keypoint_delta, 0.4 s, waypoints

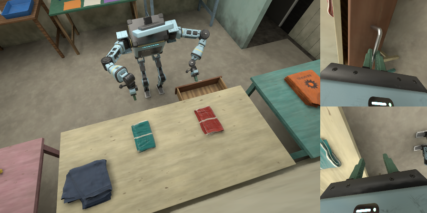R -265 1091 743, 3 99 -11, -27 12 95, 54. L 343 1287 1043, 23 50 -84, -14 87 48, 10. Base. Camera 2000, -3 86 50, 100 4 0

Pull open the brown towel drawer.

R499500502500500499500501499 L496499515505494498503510506 B500500500
